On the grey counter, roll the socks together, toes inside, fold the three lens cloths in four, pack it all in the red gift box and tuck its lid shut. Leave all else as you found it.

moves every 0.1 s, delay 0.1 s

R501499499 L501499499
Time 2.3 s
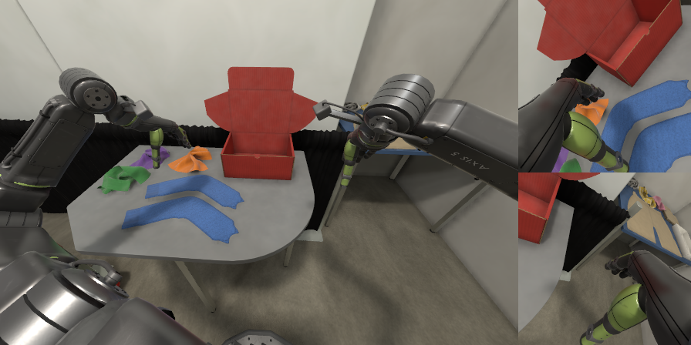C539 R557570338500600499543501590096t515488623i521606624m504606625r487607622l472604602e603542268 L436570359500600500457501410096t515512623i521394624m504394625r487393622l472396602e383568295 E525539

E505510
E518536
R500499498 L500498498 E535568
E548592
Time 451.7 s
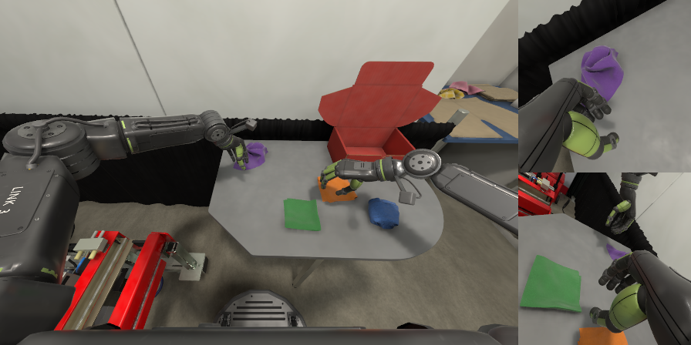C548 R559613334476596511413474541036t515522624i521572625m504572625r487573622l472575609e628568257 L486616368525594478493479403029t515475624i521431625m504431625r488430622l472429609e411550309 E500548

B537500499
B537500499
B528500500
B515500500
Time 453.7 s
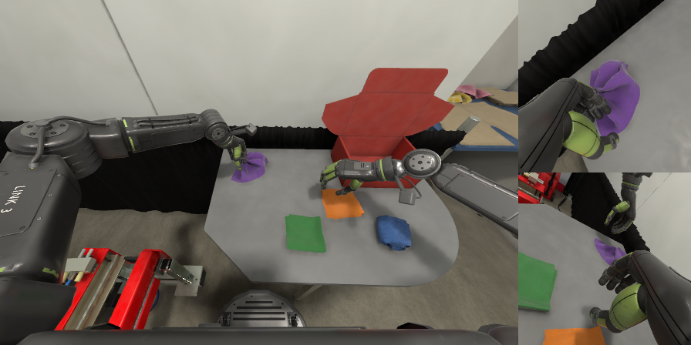C548 R559613334476596511413474541036t515522624i521572625m504572625r487573622l472575609e628568256 L482618368508597479476481405029t515475624i521431625m504431625r488430622l472429609e412550309 E500548

L493504500502513505500
L493505500502513504500
L493506500502513504500
L492506500503513503500
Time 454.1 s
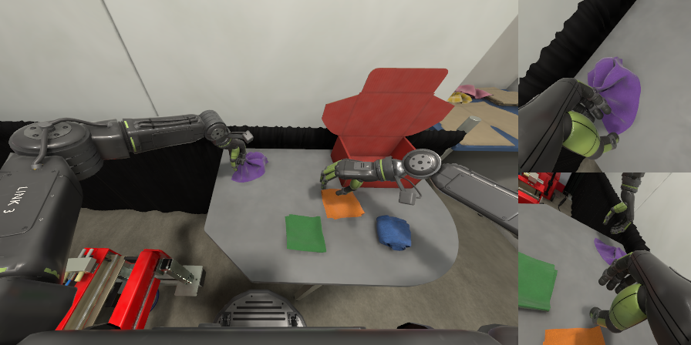C548 R559613334476596511413474541036t515522624i521572625m504572625r487573622l472575609e628568256 L479620369498598481461482410029t515475624i521431625m504431625r488430622l472429609e412551309 E500548

L493506500503513502500e498504500
L493506500502513501500e498503500
L493507500501514501500
L492508500501515500500
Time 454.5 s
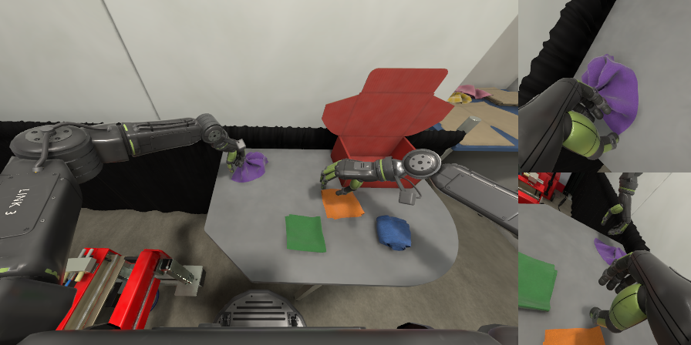C548 R559613334476596511413474541036t515522624i521572625m504572625r487573622l472575609e628568256 L476623370490599486443483420029t515475624i521431625m504431625r488430622l472429609e411553308 E500548

L492508500502517499500
L492509500502518498500
L493510499501517498500
L494511499500514499500
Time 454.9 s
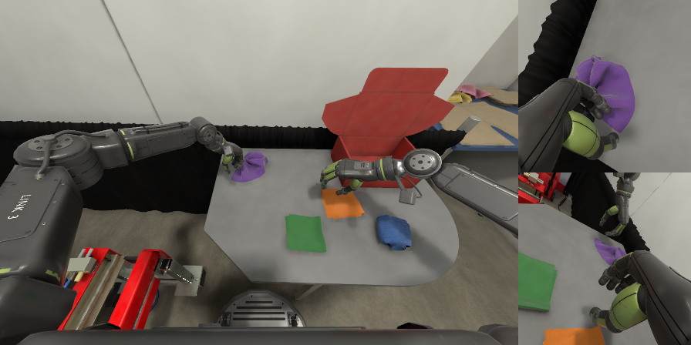C548 R559613334476596511413474541036t515522624i521572625m504572625r487573622l472575609e628568256 L474626370489599490426485434029t515475624i521431625m504431625r488430622l472429609e409557307 E500548

L495513499501511499500
L497515499501507500500
L498516499
L499514499
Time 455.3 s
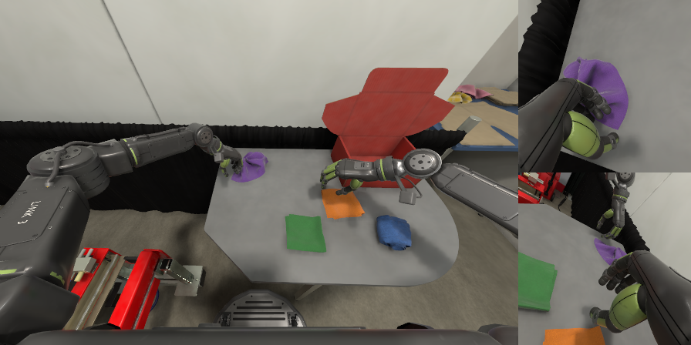C548 R559613334476596511413474541036t515522624i521572625m504572625r487573622l472575609e628568256 L472632370488599493416486447029t515475624i521431625m504431625r488430622l472429609e409563307 E500548

L499512499
hold
L500501499
L499499499
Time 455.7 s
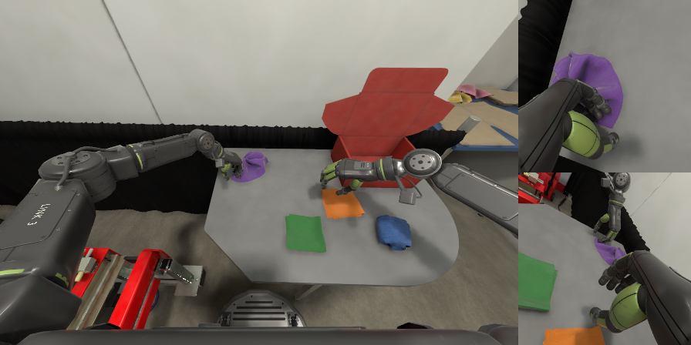C548 R559613334476596511413474541036t515522624i521572625m504572625r487573622l472575609e628568256 L472638371488599493416486447029t515475624i521431625m504431625r488430622l472429609e411566307 E500548

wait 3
L499500499
hold
L499501499
hold
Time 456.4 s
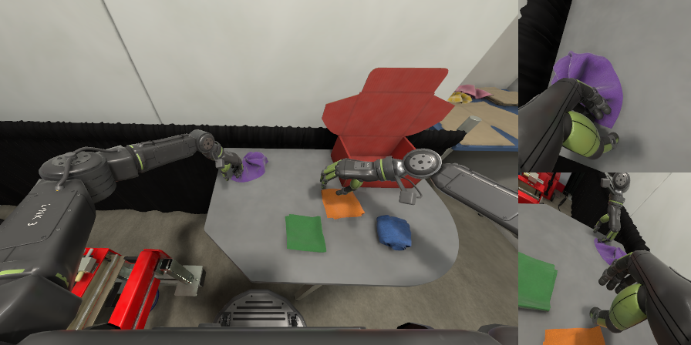C548 R559613334476596511413474541036t515522624i521572625m504572625r487573622l472575609e628568256 L472638371488599493416486447029t515475624i521431625m504431625r488430622l472429609e410566307 E500548

L499500499
L499500499
L499501498
hold
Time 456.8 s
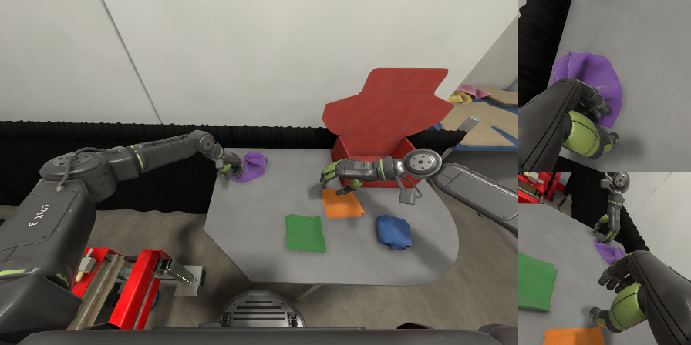C548 R559613334476596511413474541036t515522624i521572625m504572625r487573622l472575609e628568256 L471639371488599493416486447029t515475624i521431625m504431625r488430622l472429609e411567306 E500548

L499500499
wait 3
L499499499
L499500499
L499501499
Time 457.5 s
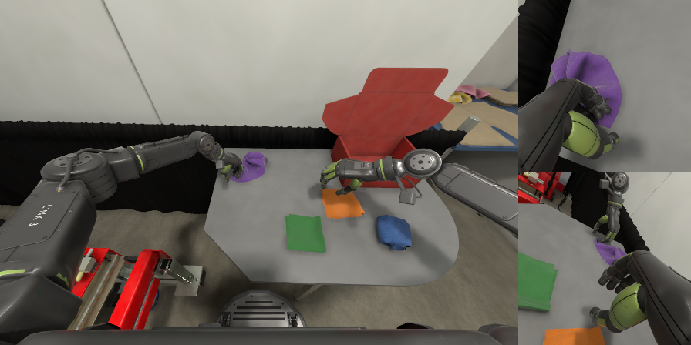C548 R559613334476596511413474541036t515522624i521572625m504572625r487573622l472575609e628568256 L471639370488599493416486447029t515475624i521431625m504431625r488430622l472429609e411567306 E500548

hold
L499501499
Li500499501
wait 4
L497501498i500497500
L496501497i500497500
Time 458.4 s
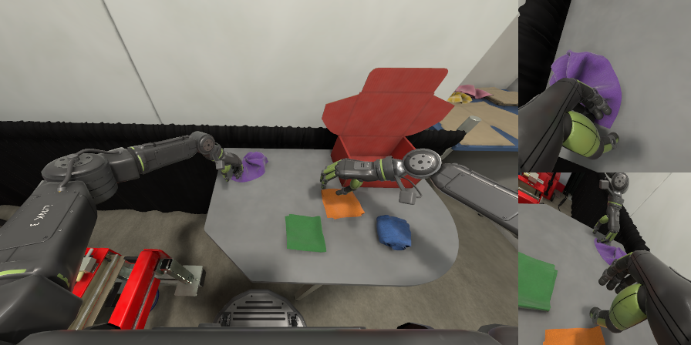C548 R559613334476596511413474541036t515522624i521572625m504572625r487573622l472575609e628568256 L472639371488599493416486447028t515475624i521432625m504431625r488430622l472429609e411567307 E500548

L494501496i500497500
L492500496i500498501
L489500495
L488500494i499500501
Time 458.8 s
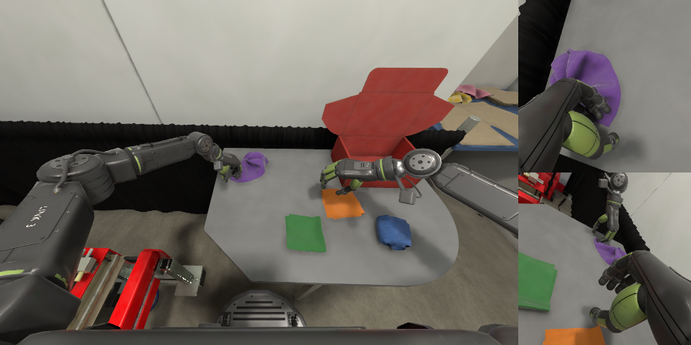C548 R559613334476596511413474541036t515522624i521572625m504572625r487573622l472575609e628568256 L470639370488599493416486447030t515475624i521429625m504431625r488430622l472429609e409567306 E500548

L487500494
L486500494i500501500
L485500493i500501500
L484499493
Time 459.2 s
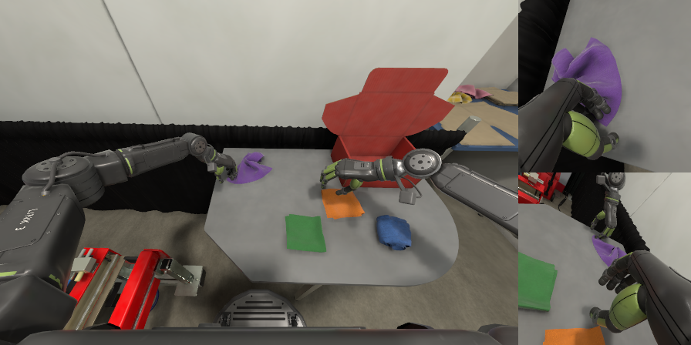C548 R559613334476596511413474541036t515522624i521572625m504572625r487573622l472575609e628568256 L465639368488599493416486447030t515475624i520429626m504431625r488430622l472429609e405567304 E500548

L485499493i500501499
L485499493
L486499493
L485499493
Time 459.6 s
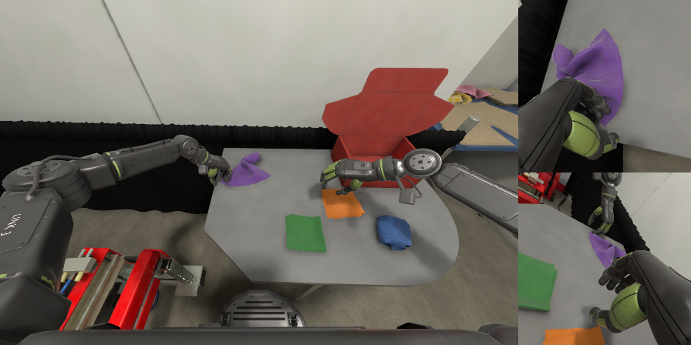C548 R559613334476596511413474541036t515522624i521572625m504572625r487573622l472575609e628568256 L458639365488599493416486447029t515475624i521431625m504431625r488430622l472429609e398566299 E500548

L487500493
L487501494
L489501495
L490500495
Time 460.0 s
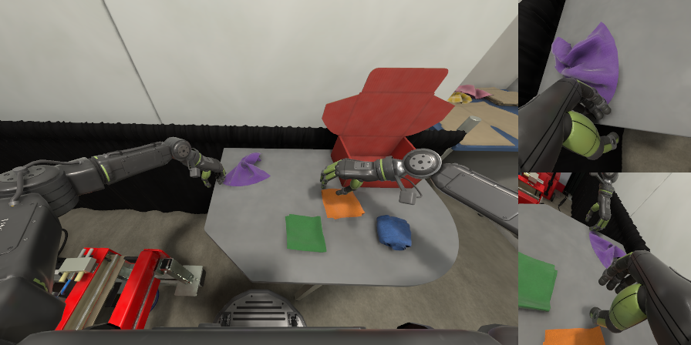C548 R559613334476596511413474541036t515522624i521572625m504572625r487573622l472575609e628568256 L452640363488599493416486447029t515475624i521431625m504431625r488430622l472429609e395567297 E500548

L492500496
L493500497
L496500498
Li501500501
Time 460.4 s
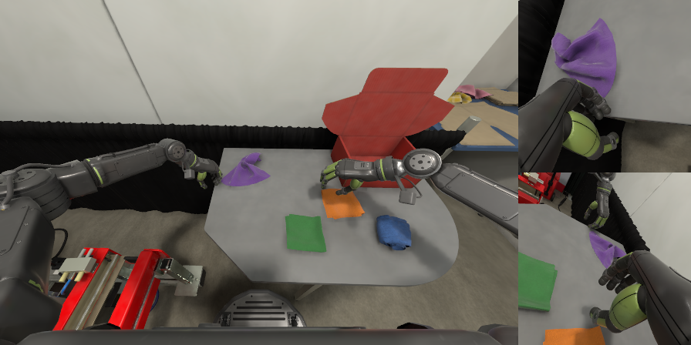C548 R559613334476596511413474541036t515522624i521572625m504572625r487573622l472575609e628568256 L450640362488599493416486447029t515475624i521431625m504431625r488430622l472429609e393567295 E500548

hold
hold
L499501498
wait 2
L499500498500501499500t500502500i500498500m500498500r500498500l500498500
L499497498501501497500
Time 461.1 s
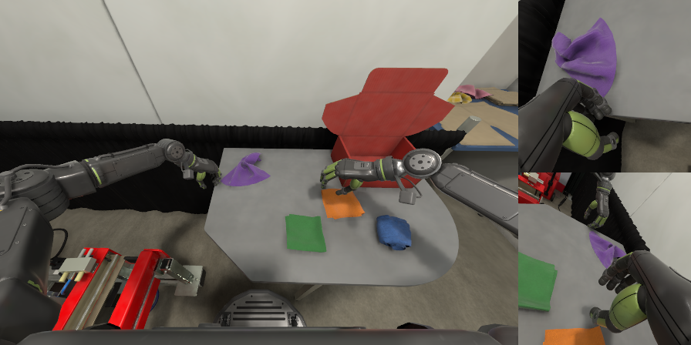C548 R559613334476596511413474541036t515522624i521572625m504572625r487573622l472575609e628568256 L449639362489599493416487447029t515475624i521431626m504431625r488430622l472429609e392567295 E500548

L499495499502501497500
L499493500503501496500t500503500i500496499m500497500r500497500l500497500
L500493499503501495500i500497499
L499493499503501495500i500498500
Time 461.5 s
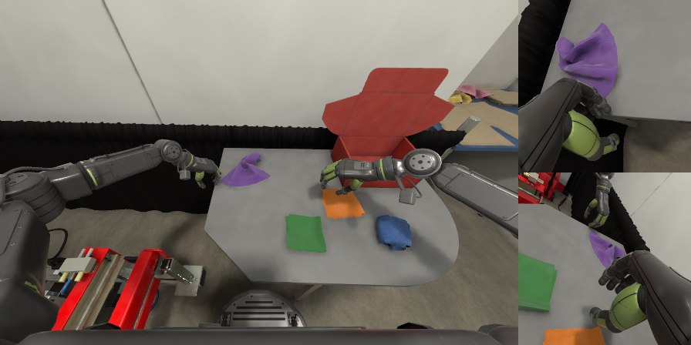C548 R559613334476596511413474541036t515522624i521572625m504572625r487573622l472575609e628568256 L449638362493600496415492448034t515477624i521429626m504429625r488428622l472426609e391567293 E500548

L499493500503502495500
L499493500504502494500t500503500i500498500m500497500r500497500l500497500
L499494500505502491500
L500496500505502490500t500506500i500495500m500495500r500495500l500494500
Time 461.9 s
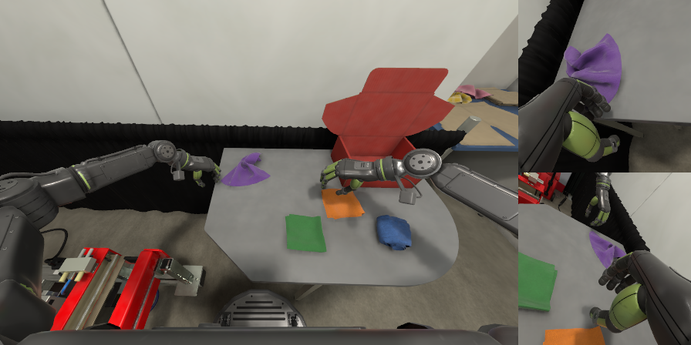C548 R559613334476596511413474541036t515522624i521572625m504572625r487573622l472575609e628568256 L449635362502600501413503451040t515480624i521426625m504425625r488425622l472423609e387569289 E500548

L501499500505503490500m500496500r500496500
L502500501505502491500t500507500i500494500m500494500r500494500l501495500
L503502501504501492500l500496500
L504502501503501494500l500497500
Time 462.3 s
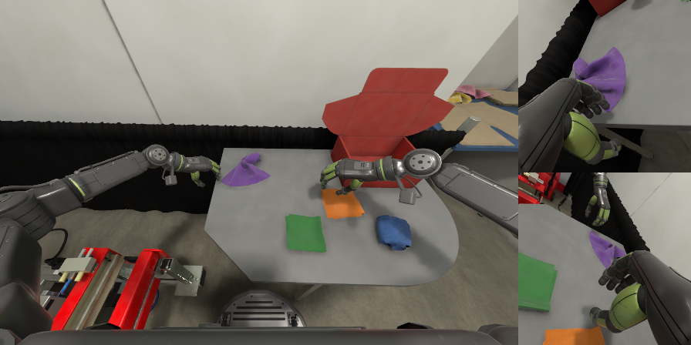C548 R559613334476596511413474541036t515522624i521572625m504572625r487573622l472575609e628568256 L451635363515599507413517454049t515485624i521421625m504421625r488420622l472418609e386573286 E500548

L504502501503501495500
L504502502503501495500t500501500i499498500m500499500r500498500l500499500
L503503501503501495500t500503500i499496500m500497500r500497500l500497500
L503502501502501496500r500497500
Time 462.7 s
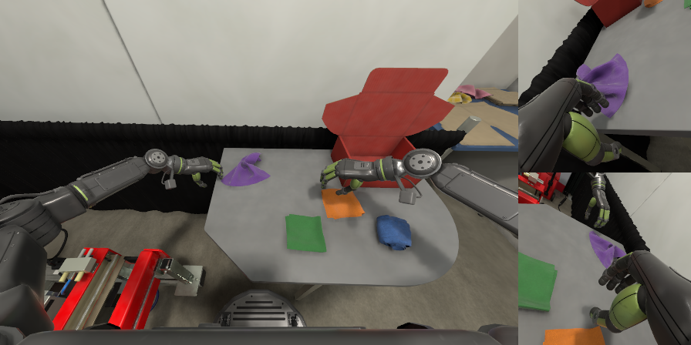C548 R559613334476596511413474541036t515522624i521572625m504572625r487573622l472575609e628568256 L453636364524596511414527456056t515489624i521418625m504418625r487417622l472415609e387578285 E500548

L503502501502501496500i500498500
L504503500502501496500
L504503500503501496500
L503503501503501495500t500503500i500497500m500497500r500497500l501500500
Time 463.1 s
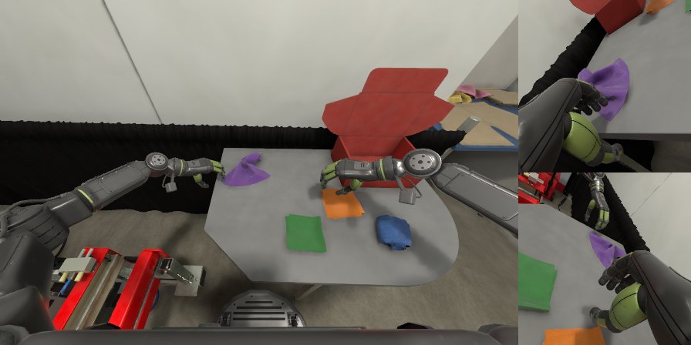C548 R559613334476596511413474541036t515522624i521572625m504572625r487573622l472575609e628568256 L455638365531594514415534459061t515491624i521415625m504415625r487414622l472412609e388583284 E500548

L501504500503501495500
L501505500502501495500m500497500
L502505500502501495500
L502504499502501495500
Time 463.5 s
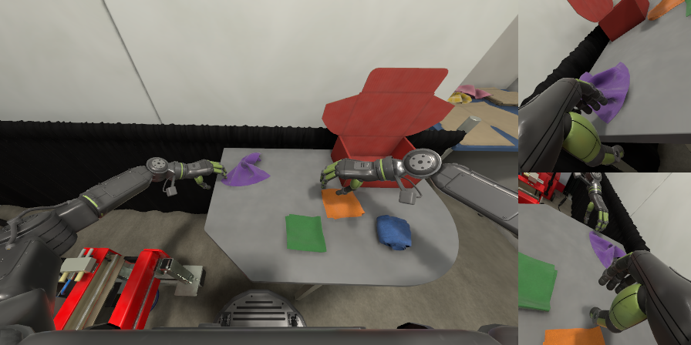C548 R559613334476596511413474541036t515522624i521572625m504572625r487573622l472575609e628568256 L456639365537591517417541461066t515494624i521412625m504412625r487412622l473412609e390586283 E500548

L500505499502500496500
L500505499502500497500e504506500
L500505499502501497500e504505500
L500505498502501496500
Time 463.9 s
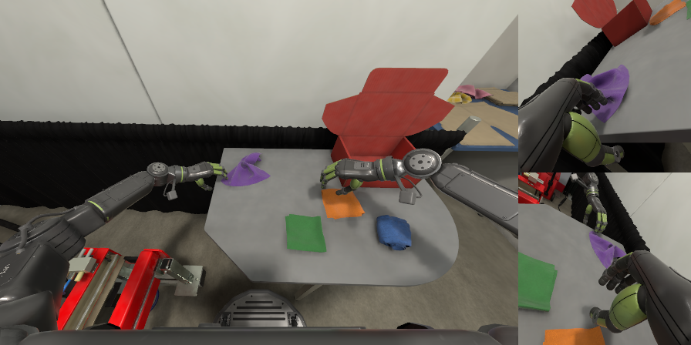C548 R559613334476596511413474541036t515522624i521572625m504572625r487573622l472575609e628568256 L457642366543588519420547463067t515494624i521412625m504412625r487412622l473412609e391590282 E500548

L500505499
L500505499501500497500
L500504499501501497500
hold
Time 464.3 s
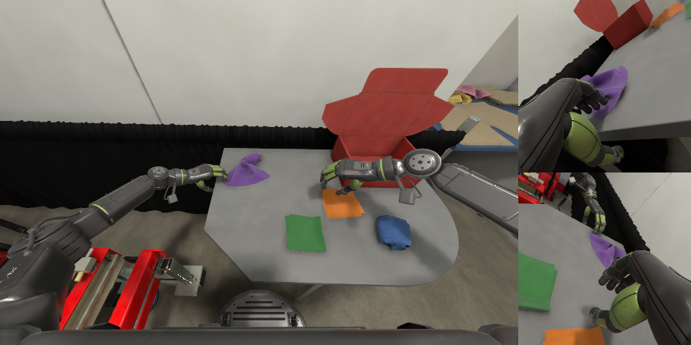C548 R559613334476596511413474541036t515522624i521572625m504572625r487573622l472575609e628568256 L457644366547586521422552465067t515494624i521412625m504412625r487412622l473412609e393593282 E500548

hold
hold
L500500499
L500501499
L500502499
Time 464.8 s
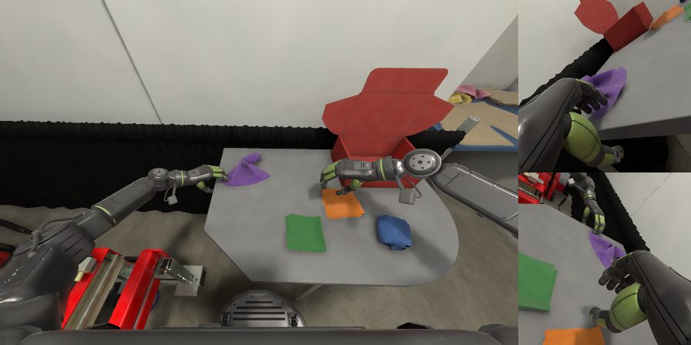C548 R559613334476596511413474541036t515522624i521572625m504572625r487573622l472575609e628568256 L457645366549585521422553466067t515494624i521412625m504412625r487412622l473412609e394594282 E500548

L500502499
hold
L501501499
hold
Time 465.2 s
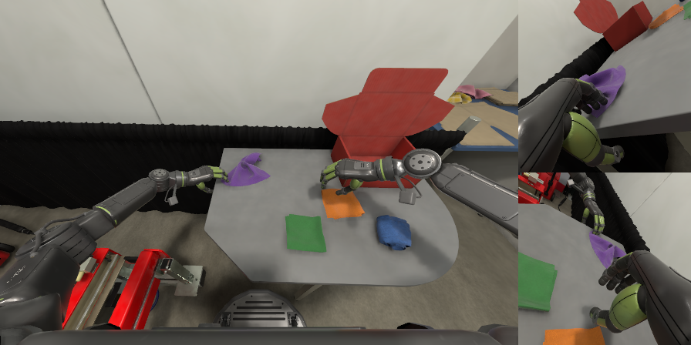C548 R559613334476596511413474541036t515522624i521572625m504572625r487573622l472575609e628568256 L457646365549585521422553466067t515494624i521412625m504411625r487412622l473412609e395595282 E500548

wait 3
L499500499
L498500499m501502501
L496501499i501500501
L495501498
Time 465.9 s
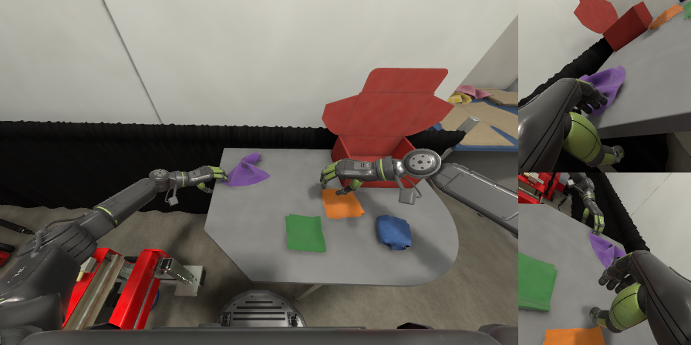C548 R559613334476596511413474541036t515522624i521572625m504572625r487573622l472575609e628568257 L457646366549585521422553466068t515494624i521411625m504410625r487412622l473412609e395595282 E500548

L493501498
L492502498i500502500m500504499
L492503498i500503500m500505500
L491503498i499503500
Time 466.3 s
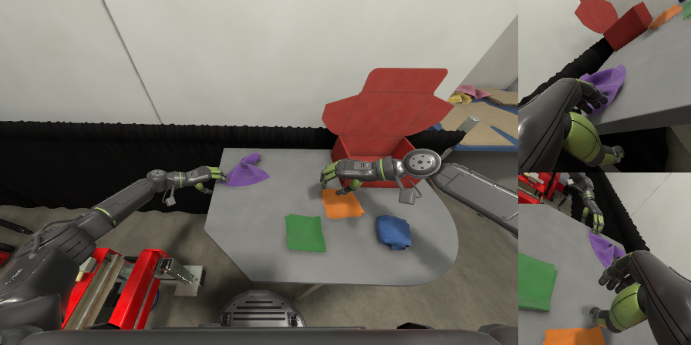C548 R559613334476596511413474541036t515522624i521572625m504572625r487573622l472575609e628568257 L455646365549585521423553466070t515494624i522410626m505409626r487412622l473412609e394595281 E500548

L490503498i499504500m499506500
L490504497
L490505497
L490505497i500504500m500507500
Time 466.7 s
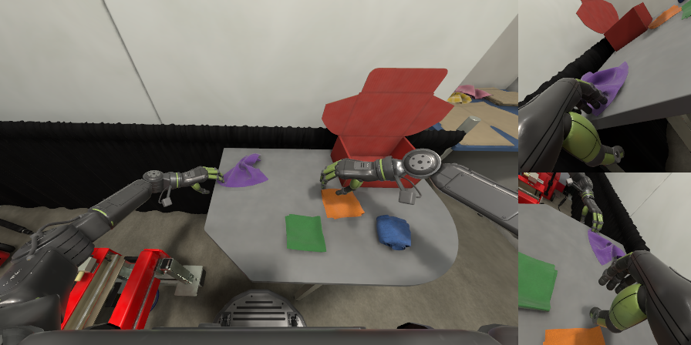C548 R559613334476596511413474541036t515522624i521572625m504572625r487573622l472575609e628568257 L452646365550584521423554466069t515494624i521410625m504409625r487412622l473412609e393595281 E500548

L490505497i500505500m500507499
L491506497m500508499
L492506497i500505500m500508499
L493505497m500508500
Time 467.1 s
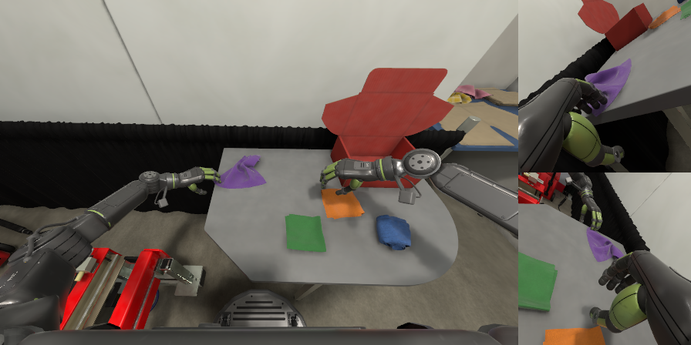C548 R559613334476596511413474541036t515522624i521572625m504572625r487573622l472575609e628568257 L448646365550584521423555467069t515494624i521410625m504410625r487412622l473412609e393595280 E500548

L494505498i500506500m500509500
hold
hold
Lm500509500
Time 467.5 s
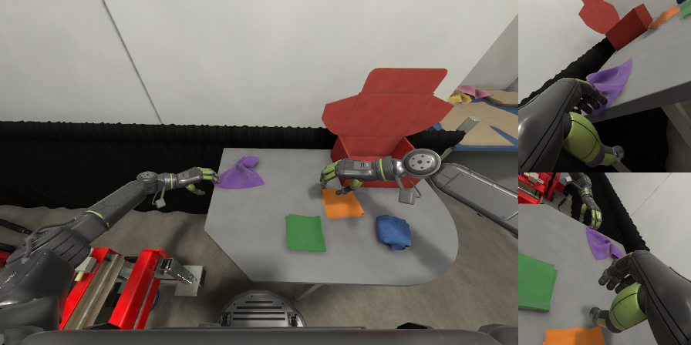C548 R559613334476596511413474541036t515522624i521572625m504572625r487573622l472575609e628568257 L447646364550584521423555467068t515494624i521412625m504411625r487412622l473412609e392595280 E500548

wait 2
L496505498i500505501m500509500
L495504497m500510500
L494504497
L494504497t500498500i500502500m500505500r500504500l500502500
L496504498t500493500i500503500m500502500r500505500l500503500
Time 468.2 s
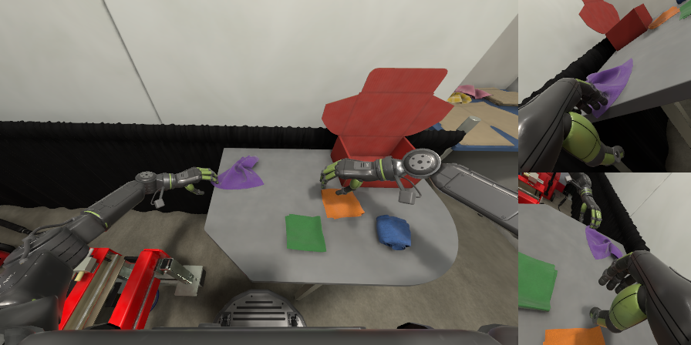C548 R559613334476596511413474541036t515522624i521572625m504572625r487573622l472575609e628568257 L446646364550584521423554467067t515494624i521412626m504412625r487412622l473412609e392595279 E500548

L499503499t500494500i500504500m500501500
L500502499500500501500m500501500r500503500
L501501500500500500500t500496500i500505500r500504500l500503500
L502500500
